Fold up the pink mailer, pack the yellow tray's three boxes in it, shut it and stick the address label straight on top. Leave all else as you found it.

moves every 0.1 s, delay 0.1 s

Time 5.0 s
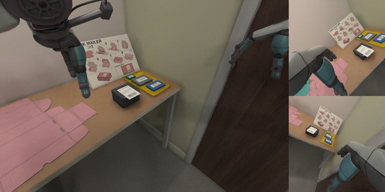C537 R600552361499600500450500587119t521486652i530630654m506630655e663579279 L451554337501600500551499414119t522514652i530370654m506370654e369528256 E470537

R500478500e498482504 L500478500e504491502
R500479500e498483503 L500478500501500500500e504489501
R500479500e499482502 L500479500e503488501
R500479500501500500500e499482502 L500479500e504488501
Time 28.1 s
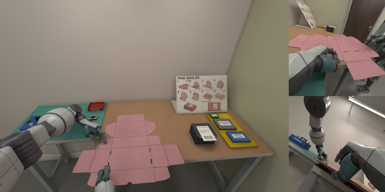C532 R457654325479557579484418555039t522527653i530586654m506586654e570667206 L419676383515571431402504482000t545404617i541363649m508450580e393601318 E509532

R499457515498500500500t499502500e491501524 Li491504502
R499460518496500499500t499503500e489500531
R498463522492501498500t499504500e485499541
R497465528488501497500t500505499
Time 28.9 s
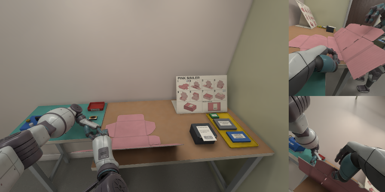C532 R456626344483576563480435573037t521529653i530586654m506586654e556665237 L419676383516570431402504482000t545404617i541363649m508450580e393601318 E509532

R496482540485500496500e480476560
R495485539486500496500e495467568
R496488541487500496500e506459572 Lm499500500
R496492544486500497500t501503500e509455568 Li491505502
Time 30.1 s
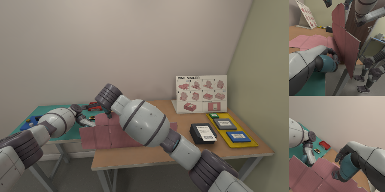C532 R451620395496598518474481595036t522530653i530586654m506586654e556614307 L419676383516570431402505482000t545404617i540364649m508450581e393602318 E509532

R497516531498499500500e504470516
R498517528498500500500e500475513
R498518524498500500500e498479511
R498517521498500500500e498480510
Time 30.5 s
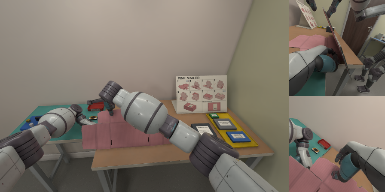C532 R449628408497599514474486595036t522530653i530586654m506586654e556599316 L419676383516570431402505482000t545404617i540364649m508450580e394602318 E509532

R498515519498500500500t500500501e497480509
R498515517t500499501e496481508
R498515515499500500500e496483507
R499514513498500500500e496484506 Li492506502
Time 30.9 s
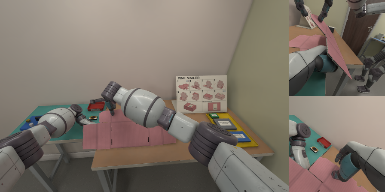C532 R449633414497599511474488596036t521530654i530586654m506586654e554592319 L419676383516570431402505482000t545404617i540364649m508450580e393602318 E509532

R500511509e498490504
Rt500499500e500496501
hold
hold
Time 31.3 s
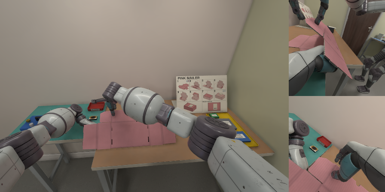C532 R449635417498600510474490596037t522530654i530586654m506586654e553587321 L419676383516570431402505482000t545404617i540364649m508450580e393602318 E509532

R500492493502500501500e513489503
R501482483503500501500e522483505
R503478476503500501500t499500499e524488502
R502481472502499501500e522496499
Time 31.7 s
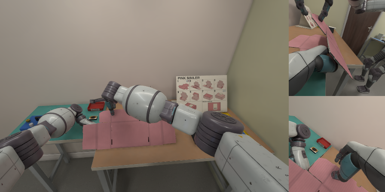C532 R449630412497599513474487596037t522529654i530586654m506586654e558583322 L419676383516570431402505482000t545404617i540363649m508450580e393601318 E509532

R502482470502499501500e521499498 Li493506503
R503485467503500501500e520501497
R503486461504500501500e522503496
R504488455505500501500e523506495 Li493505502
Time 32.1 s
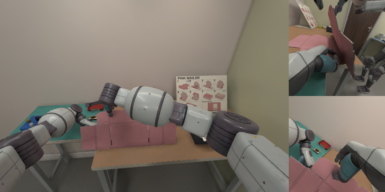C532 R450622398495598518474481595036t521530653i530586654m506586654e567582321 L419676383516570431402505482000t545404617i540364650m508450580e394602318 E509532

R505491450506500501500t500500501e523509493 Li493504501
R505492448506500502500e520509492
R504495451506500502500e517510492
R504500456507500501500t501500500e513512493 Li493505501m500499501
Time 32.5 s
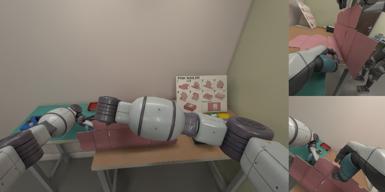C532 R452618375492595529475469592037t521529654i530586654m506586654e579586317 L419676383516570431402504482000t545404617i540364650m508450580e394602318 E509532

R503504461507500501500e509520491 Li493506501
R503507466507500502500e507525489
R502507473506500502500 L500506500
R502506481505500501500 L500504500i492507503
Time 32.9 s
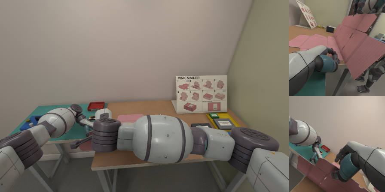C532 R454619361489592539476460588037t521530653i530586654m506586654e582593314 L419676383516570431402504482000t545404617i540363649m508450580e393601318 E509532

R501504489504500501500 L500500500i492508503
R500504493 L499496500
R500504493502500500500 L492492499i494505502
R501505491503500500500 L483489497500500503500m500501499
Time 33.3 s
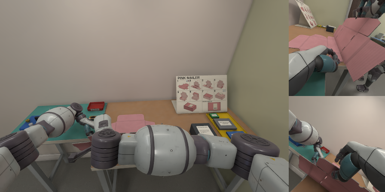C532 R454620356488589543476455586037t522530653i530586654m506586654e583597311 L419674382514570430402502482000t545404617i535368651m508449581e390601316 E509532

R501506487505500501500 L475485495i502499500
R502508483507500502500e504510493 L471483493i506495498
R503511480509500502500e504512492 L475482490503499501500i506495498
R502514478509500502500e503515490 L482481488506498502500i504496499
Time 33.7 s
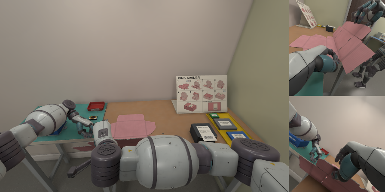C533 R455623350486585551477447582037t522530653i530586654m506586654e584601309 L409667380513571431402500482000t545404617i537366650m508450580e383598313 E509532

R501516476509500503500e503518489 L488480483510497502500
R502517476509500503500e502518488 L494478478512497502500
R503523474510500502500e502521487 L499478472514496502500
R503525474510500502500e501522485 L503478470515495502500
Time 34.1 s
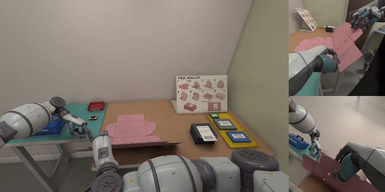C533 R456630340483576563480435573037t522530653i530586654m506586654e586608304 L404659372511582444402499479000t545404617i540364650m508450580e362592297 E509532

R503530475509500503500e500523484 L506484470514495502500
R503532478509500503500e499522484 L510491473514496502500
R502537480508500502500e498523484 L515497475513496502500
R501540483506501501500e496522484 L520498477512496503500
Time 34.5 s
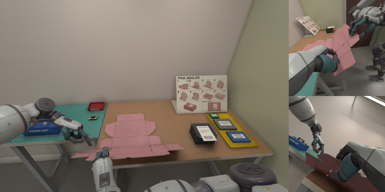C532 R457642330480565573483424563037t522530653i530586654m506586654e587618298 L408653361509593464404499473000t545404617i540364650m508450580e344581277 E509532

R501542484506500501500e496521484 L524499479512496503500
R502541486506500501500e497519484 L526500481513496502500
R507540490503500501500e501515485 L528502485512497502500
R511537495e505510488 L530501491510498503500
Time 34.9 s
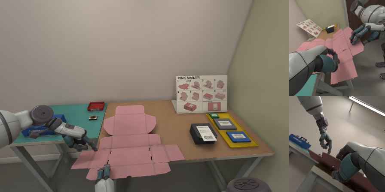C532 R458659324479558579484418555037t522529653i530586654m506586654e585627291 L418653353505598482406499467000t545404617i540364650m508450580e336571266 E509532

R516533499e510506490 L535505498507500504500
R520525502e514502492 L541508505505501505500
R523515503e519497494 L543510508505501505500
R525506502e521493495 L543512509505502505500e517523525
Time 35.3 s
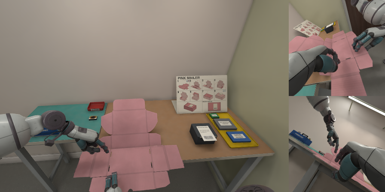C532 R465672324479557579485418555037t522529653i530586654m506586654e589630286 L434655353498600491406496467000t545404617i540364650m508450580e338574268 E509532

R527500500e524490496 L536513508504502504500
R529500500e526489495 L528513506503501503500
R533501501e529488493 L521515503502501502500
R535500502e530486493 L518516503
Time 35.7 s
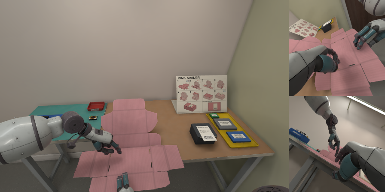C533 R477672324478558579485418556037t522529653i530586654m506586654e600626284 L448661356492600496405492469000t545404617i540364650m508450580e345583277 E509532

R531500502e526487493 L514518502
R524500502e520490494 L510519502
R514500501e511494496 L505513501
hold
